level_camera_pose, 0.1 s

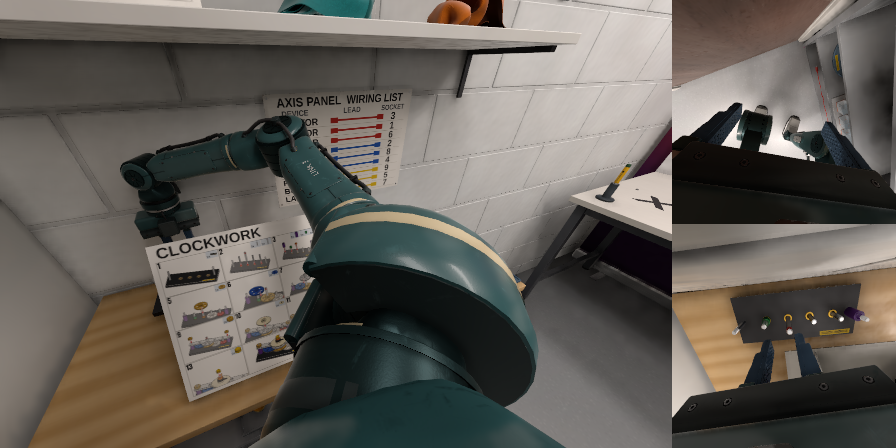R -377 388 446, 0 100 1, 87 0 49, 30. L -284 646 -115, -8 99 9, 18 -7 98, 110. Base. Head -72 34. Camera 1310, 0 57 82, 100 0 0
R406597362500600501587500549030 L429661221492599509518493598110 B500500500 E500500

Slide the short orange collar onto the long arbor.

R418595367500600501588500548030 E501500
